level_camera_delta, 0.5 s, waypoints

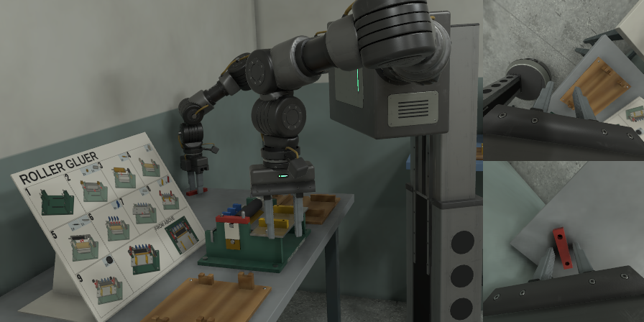R -196 512 1925, 0 100 0, 64 0 -77, 36. L 56 340 952, 0 100 0, -100 0 -5, 38. Base. Camera 527, -1 21 98, 100 7 0

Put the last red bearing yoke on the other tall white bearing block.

R500500500501500500472 L500500500 B500500500
